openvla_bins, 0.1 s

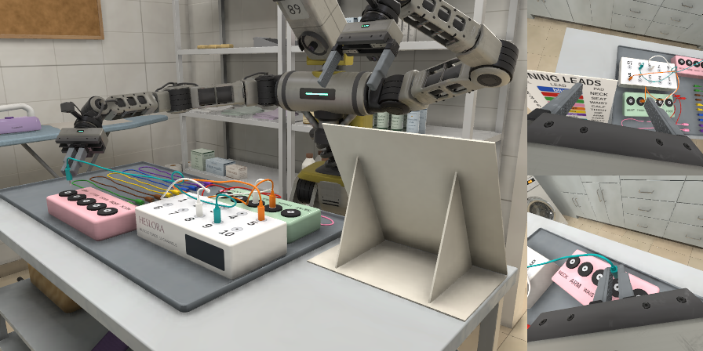R -468 -14 1091, -7 78 -62, -100 -1 9, 11. L 157 -177 845, -46 87 -17, -64 -19 75, 110. Base. Camera 388, -2 -97 -26

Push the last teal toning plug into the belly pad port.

128 131 129 128 128 128 0 128 128 128 128 128 128 255 128 128 128
